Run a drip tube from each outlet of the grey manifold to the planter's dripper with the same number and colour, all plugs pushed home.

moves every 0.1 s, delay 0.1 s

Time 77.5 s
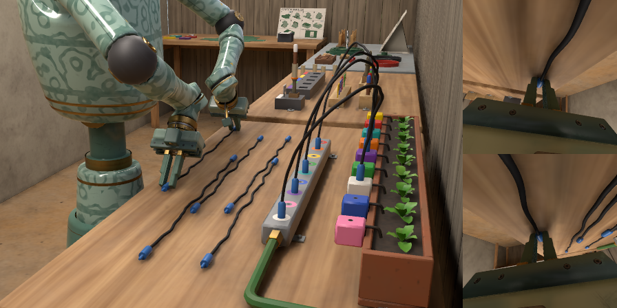C517 R463608545481577439595499469012e453535516 L503608674519577560404500529012e500531705

R508466506507505493500 L509464493490495498500
R514459510510507490500 L514457489486493498500
R522458515511508489500e506475485 L520456484484492497500
R528461518512508488500e505480490 L524458481484492497500
R532465520512508488500e506484495 L528461477484492497500
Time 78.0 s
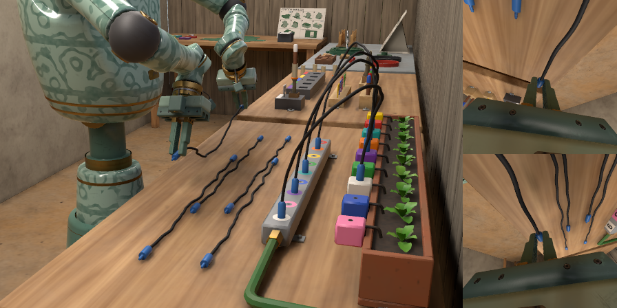C517 R472588550489589456590489457012e456522508 L511587668516589542402510517012e502518714

R535469522512508488500e507488499 L530465475484492497500
R536474523512507488500 L531469474484493497500
R538476524512507488500 L533470473483492496500
R539479525512508487500 L534473471483492496500
R539482525512508487500 L534476471483493497500
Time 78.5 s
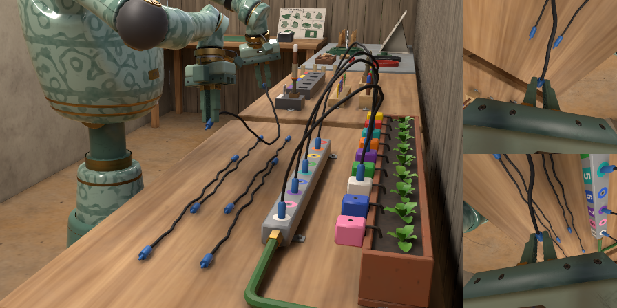C517 R490575561503597474581483443012e459518508 L526572655517597519401517500012e504511716

R540484526512507487500e505508512 L536477470483493497500
R541487526512507487500 L536479470483492496500
R541490526512507487500 L536482469483492496500
R542491527512507487500 L537484468483492496500
R542494527512508487500 L538486468483492496500
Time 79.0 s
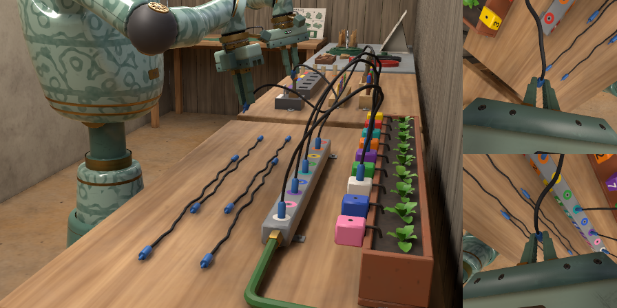C517 R513567576524597495566480427012e463522517 L547560637521597490404519479012e508510710

R542496527512508487500 L538489468483493496500
R541499527512507487500 L537492468483493496500
R542501527512507487500 L538494467483492496500
R542505527512507487500 L539497467483492496500
R541508526512508487500 L538501468484492496500
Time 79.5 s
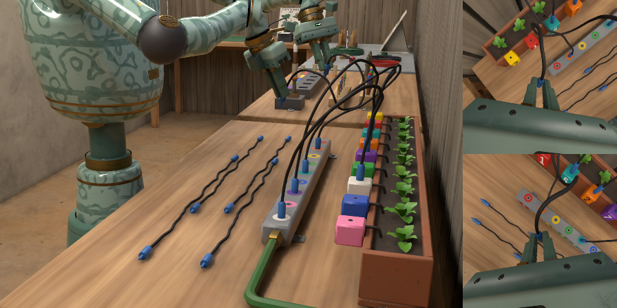C517 R536567591545589511551485415012e466528528 L567555620530589465409515460012e511514700

R540514526512508486500 L538506468484492496500
R538518526512507486500 L537511468483492496500
R535525523511507486500 L534520469483492496500
R531531520511507487500 L531528473484492496500
R521535515510506489500 L523534480486493497500
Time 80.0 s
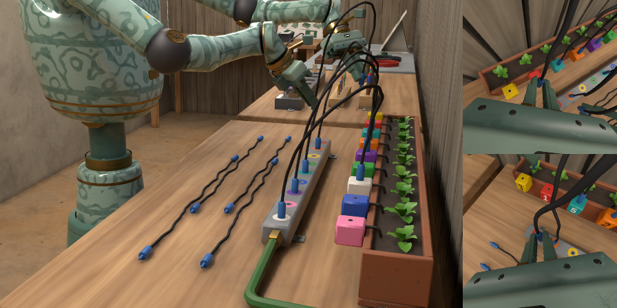C517 R556578603565573520535494407012e466536543 L587562603540573445416505445012e512523684

R513535510509505491500 L514535488489494497500
R505529505506503493500 L505530494493496498500
R501521503503502496500 L501523498496497499500
R499512501 L499513499
hold
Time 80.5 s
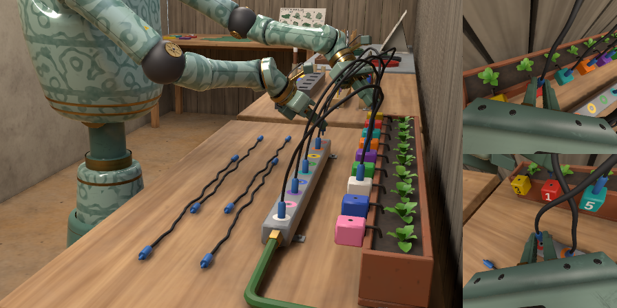C517 R560590606573564523529500404012e463541550 L591575600546565439421500439012e509529677

hold
hold
hold
hold
R498501502 L500503500
R497502503 L501505500
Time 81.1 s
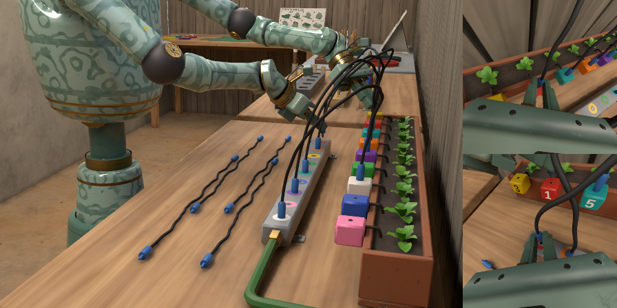C517 R560591606573564522529500404012e463541550 L591575599546565440421500439012e509530677

R498503503 L500507500
R499505501 L500506501
R499506500 L500507501
R499506500 L499507500
R500506500 L499507500
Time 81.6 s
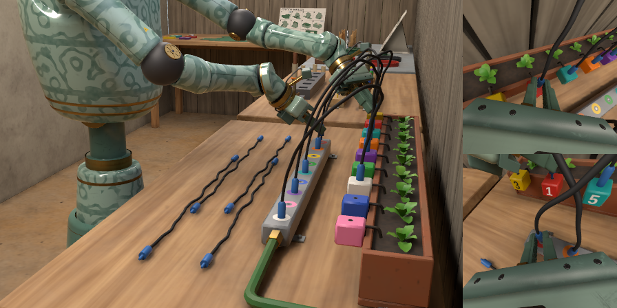C517 R559593606573564522529500404012e462542551 L591579599546565439420500439012e508531675

R500506500 L499508501
R500506500 L499510501
R500508500 L499512501
R500509500 L499513501
R500510500 L499516501
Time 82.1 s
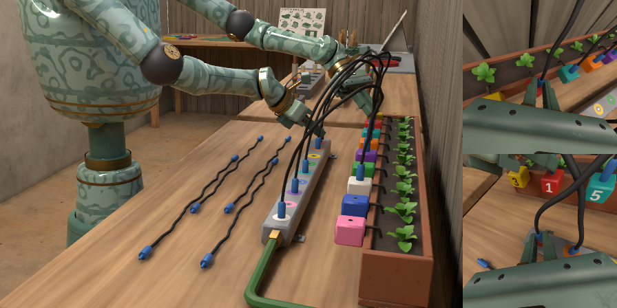C517 R559596606574563522529500404012e462542553 L591580600547563439421500439012e507531674

R500512499 L499518501
R500514499 L499520501502501502500
R500516499 L499520501
R500517499 L499522501
R500518499 L499523501
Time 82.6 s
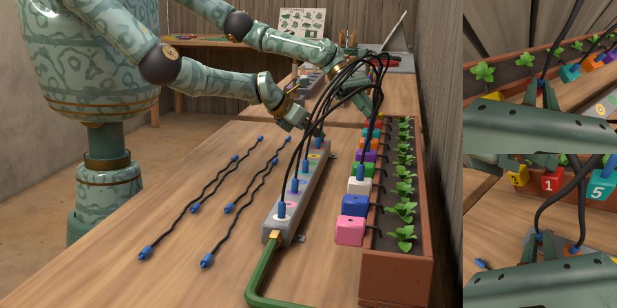C517 R559597606575562523529500404012e462543554 L591581600548561437421500439012e507532673

R500520499
R500521499
R500520499 L499522501
R500514499 L499516501
R500508499 L499508500
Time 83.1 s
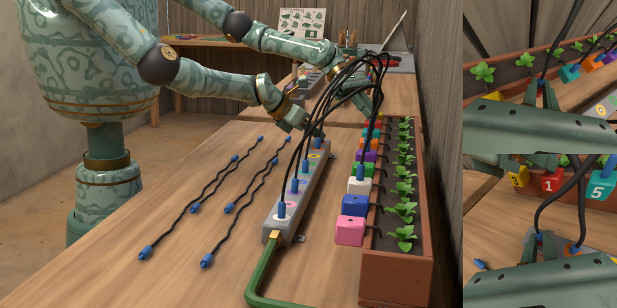C517 R559597606576561523529500404012e461543554 L591581600549561437421501439012e507532673

R500503500e504496496 L499503500
R499499500 L499498500
R499498500 L499497500
hold
hold
